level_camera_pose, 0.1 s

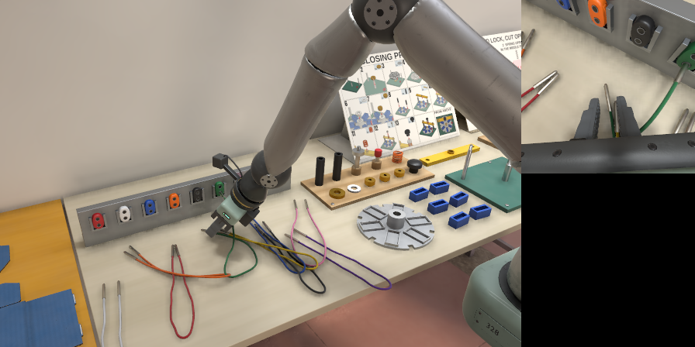R -101 586 797, -54 80 26, 43 0 90, 21. Camera 606, 0 49 87, 100 0 0
R475646449446580526543500590021

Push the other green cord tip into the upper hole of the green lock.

R475646449447581525543500590021
